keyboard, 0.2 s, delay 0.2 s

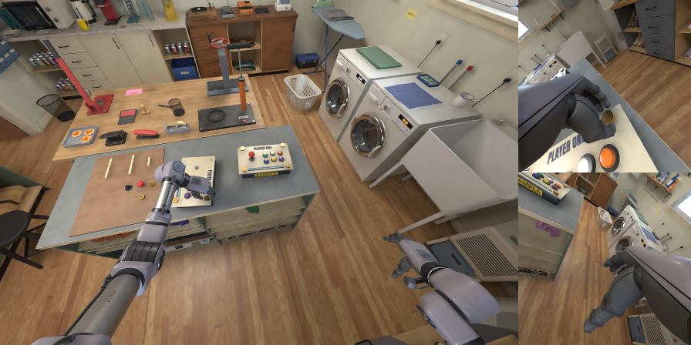R 459 661 81, 0 100 0, 20 0 98, 96, tips 15 -12 123, 26 105 124, 5 106 125, -16 106 122, -40 102 103. L -259 776 353, 3 100 -5, -100 3 -4, 32, tips 15 -23 124, 23 -70 125, 5 -70 125, -11 -40 66, -27 -38 59. Base. Head 11 57. Camera 855, 0 84 54, 100 0 0

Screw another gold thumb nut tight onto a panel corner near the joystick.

L> r9
